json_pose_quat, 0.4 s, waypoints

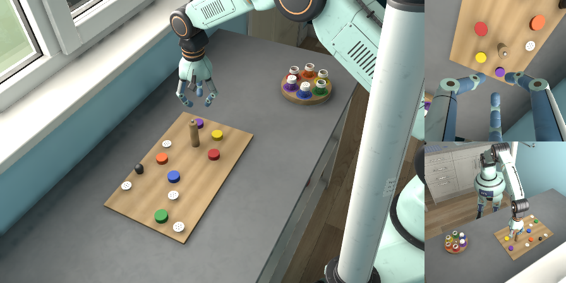R 528 316 151, 1 0 -100, 76 65 1, 39, tips 0 -28 147, 24 14 147, -24 14 146. Base. Camera -308 482 854, 68 -16 -72, -29 -96 -6
{"arm": {"position": [0.528, 0.316, 0.151], "rotation": [0.005, 0.419, 0.908, 0.001], "gripper": 0.039, "thumb": [0.000, -0.028, 0.147], "index": [0.024, 0.014, 0.147], "middle": [-0.024, 0.014, 0.146]}, "base": [0.000, 0.000, 0.000]}

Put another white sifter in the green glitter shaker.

{"arm": {"position": [0.518, 0.404, 0.128], "rotation": [0.002, 0.385, 0.923, 0.004], "middle": [-0.024, 0.015, 0.146]}}
